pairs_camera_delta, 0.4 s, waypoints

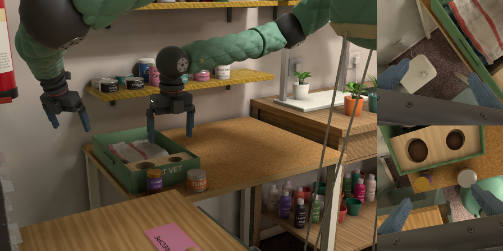R -51 28 1179, -3 94 33, 88 -13 45, 107. L -366 1 1299, 14 78 61, 94 9 -34, 106. Base. Camera 551, -1 -96 -30

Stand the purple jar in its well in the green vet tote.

R: position x=+17 y=+0 z=-12 rotation rx=-1.7 ry=+0.8 rz=-2.5 | L: position x=-18 y=+0 z=-18 rotation rx=-1.4 ry=+8.1 rz=+3.4 grip=+4 | base forward=+0 left=+0 turn_left=+0.0
